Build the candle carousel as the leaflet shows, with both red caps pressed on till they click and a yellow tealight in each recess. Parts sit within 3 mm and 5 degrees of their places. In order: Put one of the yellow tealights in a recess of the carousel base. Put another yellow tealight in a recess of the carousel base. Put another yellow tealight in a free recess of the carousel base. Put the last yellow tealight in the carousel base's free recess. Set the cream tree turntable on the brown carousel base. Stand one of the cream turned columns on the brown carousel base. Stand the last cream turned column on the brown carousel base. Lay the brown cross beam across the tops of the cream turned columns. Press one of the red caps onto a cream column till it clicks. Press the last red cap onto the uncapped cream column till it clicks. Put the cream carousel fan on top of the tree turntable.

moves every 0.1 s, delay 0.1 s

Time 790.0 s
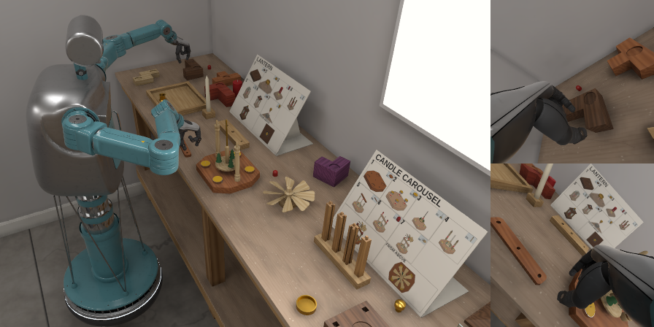C536 R449751630500600501584500554023t516520624i515573626m507543574e437703543 L425743827500600500435500424023t515480624i515427625m507456574e354700762

B493561465
B493562464
B494560465
B494556467
B494549472
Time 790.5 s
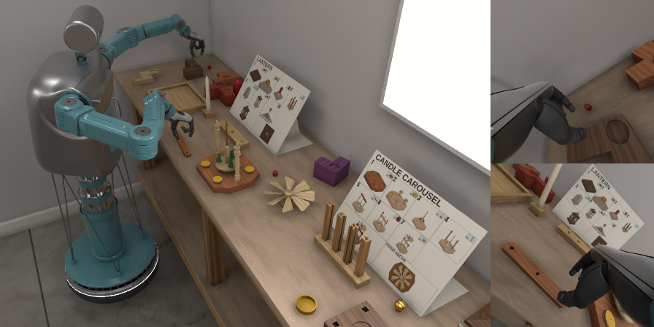C536 R440751648500600500590500543023t516520624i515573626m507543574e418703563 L443744846500600500425500434023t515480624i515427625m507456574e364700791

B495539477
B497528483
B498516490
hold
hold
